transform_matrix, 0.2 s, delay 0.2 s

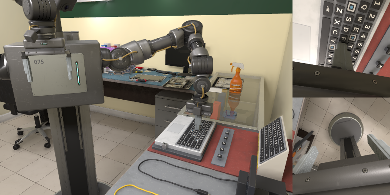R 317 2 1139, 0 0 -100, 0 -100 0, 110. L 263 582 848, 0 0 -100, 68 74 0, 0. Base. Camera 1048 125 1304, -91 25 -33, 26 96 -1
right matrix: 1.000 -0.001 0.000 0.317 -0.001 -1.000 0.000 0.002 0.000 0.000 -1.000 1.139; gripper: 0.110
left matrix: -0.737 0.676 0.002 0.263 0.676 0.737 -0.004 0.582 -0.004 -0.002 -1.000 0.848; gripper: 0.000
base: 0.000 0.000 0.000

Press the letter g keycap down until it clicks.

left matrix: -0.736 0.676 0.001 0.263 0.676 0.736 -0.004 0.581 -0.004 -0.002 -1.000 0.834
